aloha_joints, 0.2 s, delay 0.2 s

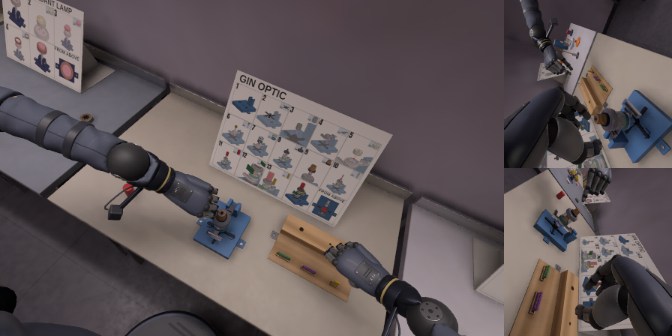R joints 101 69 -127 106 -29 25 78, 506 -234 1028, 37 21 -91, 11 96 27, 14, tips 15 26 125, 15 67 125, 6 43 74, -10 40 66, -22 39 60. L joints 95 61 -112 132 63 -27 -19, 433 102 1058, 48 -9 -87, 6 100 -8, 22, tips 15 -22 124, 15 -72 125, 7 -44 74, -10 -40 66, -22 -40 59. Torso joints 805. Camera 216 -89 1647, 53 22 -82, 53 -84 12
[1.650, 1.057, -1.960, 2.299, 1.095, -0.465, -0.324, 0.22, 0.015, -0.022, 0.124, 0.015, -0.072, 0.125, 0.007, -0.044, 0.074, -0.010, -0.040, 0.066, -0.022, -0.040, 0.059, 1.770, 1.205, -2.212, 1.857, -0.510, 0.435, 1.368, 0.15, 0.015, 0.026, 0.125, 0.015, 0.067, 0.125, 0.006, 0.043, 0.074, -0.010, 0.040, 0.066, -0.022, 0.039, 0.060, 0.805]

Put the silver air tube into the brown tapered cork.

[1.714, 1.434, -2.048, 2.253, 1.935, -0.397, -1.200, 0.23, 0.015, -0.021, 0.124, 0.015, -0.072, 0.125, 0.007, -0.044, 0.075, -0.010, -0.040, 0.066, -0.022, -0.040, 0.059, 1.755, 1.077, -2.259, 1.693, -0.783, 0.317, 1.594, 0.15, 0.015, 0.026, 0.125, 0.015, 0.067, 0.125, 0.006, 0.043, 0.075, -0.010, 0.040, 0.066, -0.021, 0.039, 0.060, 0.805]
